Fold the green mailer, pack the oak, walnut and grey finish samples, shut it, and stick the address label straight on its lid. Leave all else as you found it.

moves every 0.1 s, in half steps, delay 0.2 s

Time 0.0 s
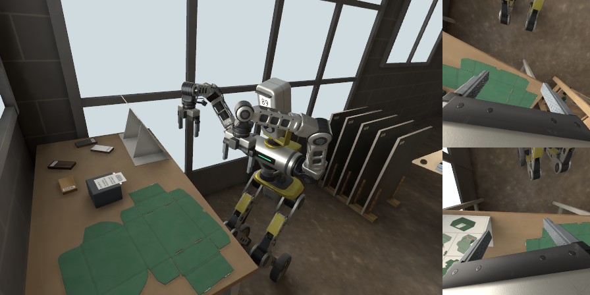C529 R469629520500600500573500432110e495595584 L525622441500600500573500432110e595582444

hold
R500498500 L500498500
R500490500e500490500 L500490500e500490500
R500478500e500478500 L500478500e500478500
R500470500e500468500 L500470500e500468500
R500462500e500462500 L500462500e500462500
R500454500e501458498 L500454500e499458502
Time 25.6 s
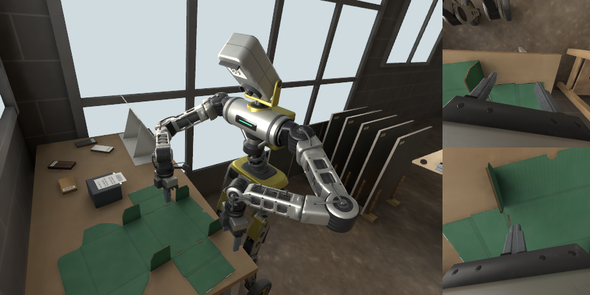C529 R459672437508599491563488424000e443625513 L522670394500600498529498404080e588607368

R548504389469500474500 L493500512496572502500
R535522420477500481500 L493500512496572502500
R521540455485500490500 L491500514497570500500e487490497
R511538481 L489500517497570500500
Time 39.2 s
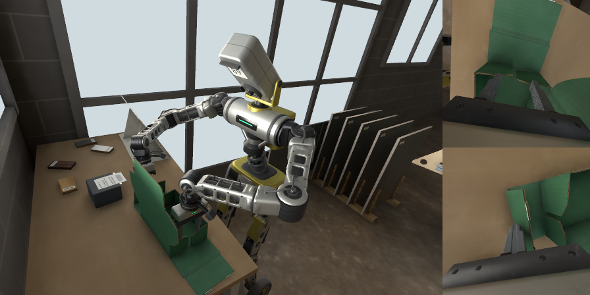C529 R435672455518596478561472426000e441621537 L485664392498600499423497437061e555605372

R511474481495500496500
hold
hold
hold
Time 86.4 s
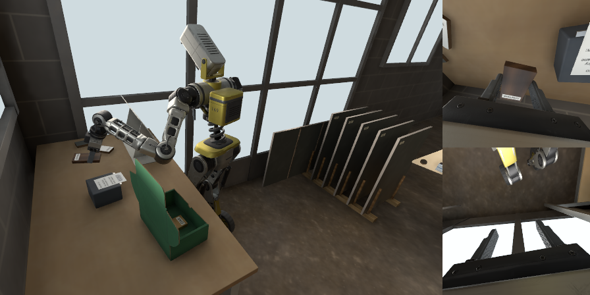C529 R475663651505600493422499438079e535618689 L366651482461592503526514405055e448633474

L618488476506490492500e599498508
L618490476504490492500e607484509
L620492474504490492500e603486520
L620492471504492492500e597494533
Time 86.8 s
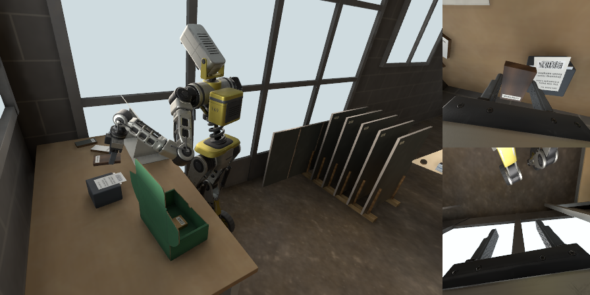C529 R475663651505600493422499438079e535618689 L391648476465594503534515407055e468636476

L618494468501492492500
L616496464499490493500
L614500458499490493500
L612500452498492491500
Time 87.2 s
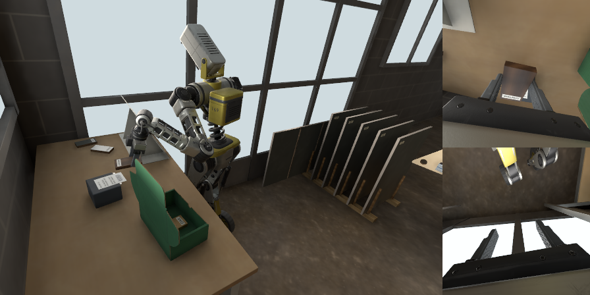C529 R475663651505600493422499438079e535618689 L417646470470595501541514410055e490633482

L607500443496490493500
L602502434493490495500
L597504426492490496500e537488534
L589506416493490498500e518498521
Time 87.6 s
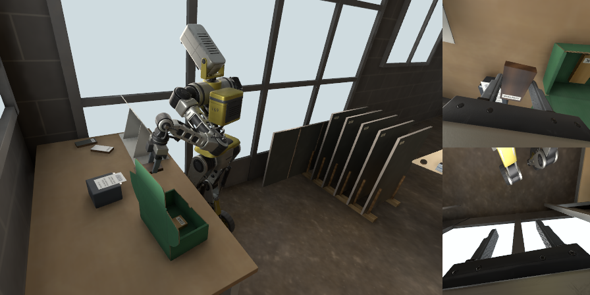C529 R475663651505600493422499438079e535618689 L441645459475597497548510413055e506629493

L577512408492488499500e506498508
L566516402490488501500e502494496
L557520394488490502500
L544524392488490505500
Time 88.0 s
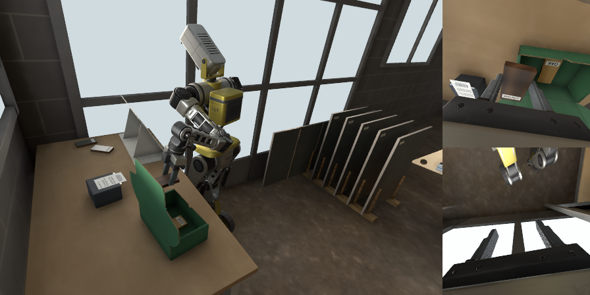C529 R475663651505600493422499438079e535618689 L459647441476596489555504417055e511628498

L529534402490488506500
L516542423491488505500
L506530455494490502500
hold
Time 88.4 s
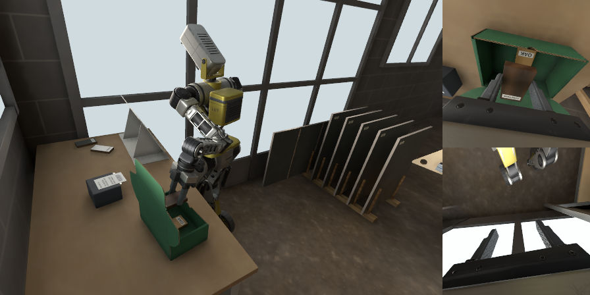C529 R475663651505600493422499438079e535618689 L469653419474595481561501421055e509626494

L496502498
hold
hold
hold
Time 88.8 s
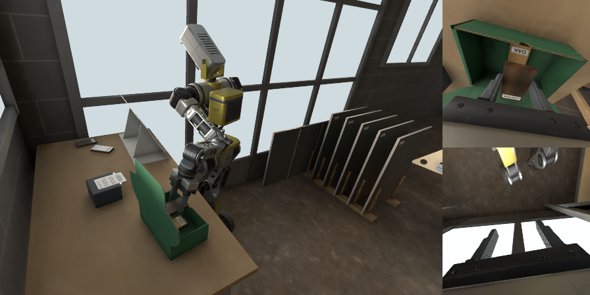C529 R475663651505600493422499438079e535618689 L470656416474594478564500423055e507627492

hold
L497500500
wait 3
L499530498
L499560498500498500500
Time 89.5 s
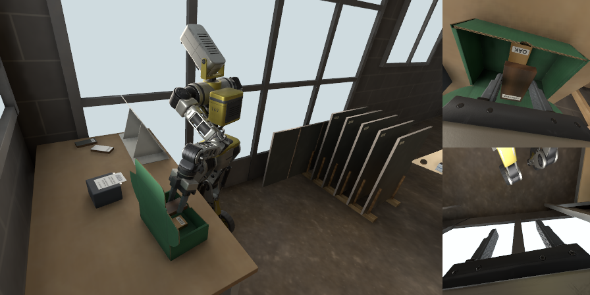C529 R475663651505600493422499438079e535618689 L469656416474594478564500423055e507627492

L500574500
L500570500
L500554500
L500534500e490518506
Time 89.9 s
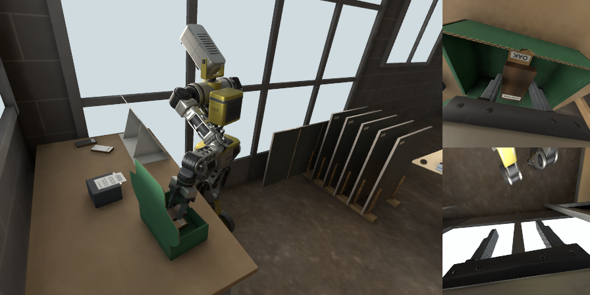C529 R475663651505600493422499438079e535618689 L469666415474594478564500423055e506631494

L501520502
L500512500
L500506500
hold
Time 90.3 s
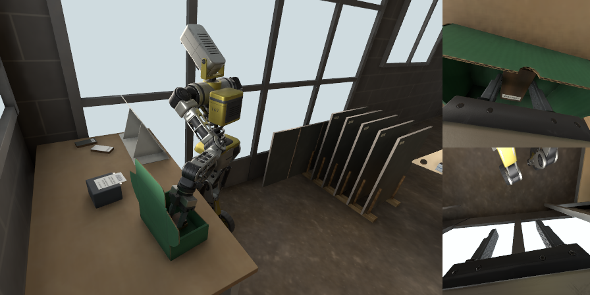C529 R475663651505600493422499438079e535618689 L469675415474594478564500424055e504635496

hold
L500502500500500500525
hold
hold
hold
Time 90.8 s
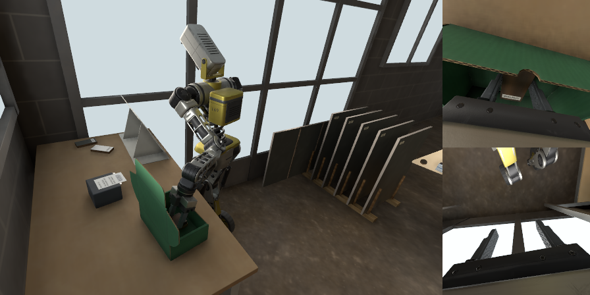C529 R475663651505600493422499438079e535618689 L469676415474594478564500423064e504635496

L498478501
L497440503
L488412513
L473406530500502503500
